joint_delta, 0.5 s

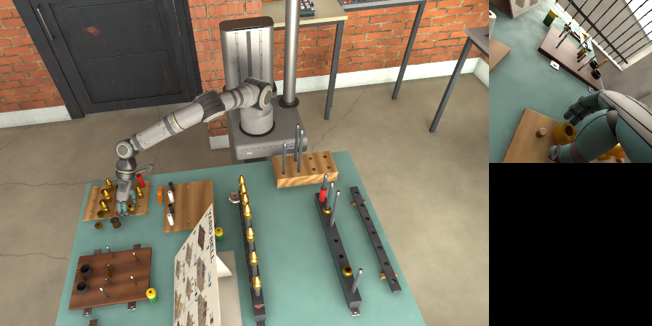R joints 41 63 -45 68 85 54 -83, 371 -503 26, 0 0 -100, 90 -43 0, 40, tips 13 13 105, 20 65 105, 5 65 105. Torso joints 551. Base. Camera 1203 -145 1070, -68 5 -73, 13 99 -5

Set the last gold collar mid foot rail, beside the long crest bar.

R498498500505500497501486t500509500i500492501m500491500 B500500500
